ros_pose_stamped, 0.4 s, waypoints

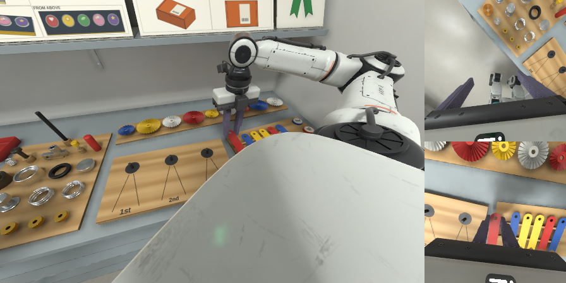R 303 -406 68, 1 0 -100, -54 -84 0, 29. L 382 198 247, 0 0 -100, 30 -95 0, 128. Base. Head -52 46. Camera 120 -63 415, 43 -55 -72, -78 -62 0
right_pose: {position: {x: 0.3034, y: -0.4059, z: 0.0677}, orientation: {x: 0.960, y: -0.280, z: 0.005, w: 0.001}}
right_gripper: {position: 0.0294}
left_pose: {position: {x: 0.3815, y: 0.1980, z: 0.2475}, orientation: {x: 0.988, y: 0.153, z: -0.001, w: 0.002}}
left_gripper: {position: 0.1280}
base: {forward: 0.0000, left: 0.0000, turn_left: 0.000}
head: {pan: -0.902, tilt: 0.801}

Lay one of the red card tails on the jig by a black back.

right_pose: {position: {x: 0.3874, y: -0.2658, z: 0.0733}, orientation: {x: 0.936, y: -0.351, z: 0.001, w: 0.000}}
right_gripper: {position: 0.0244}
left_pose: {position: {x: 0.3818, y: 0.1981, z: 0.2473}, orientation: {x: 0.988, y: 0.153, z: -0.002, w: 0.002}}
base: {forward: -0.0001, left: 0.0000, turn_left: 0.000}
head: {pan: -0.901, tilt: 0.800}
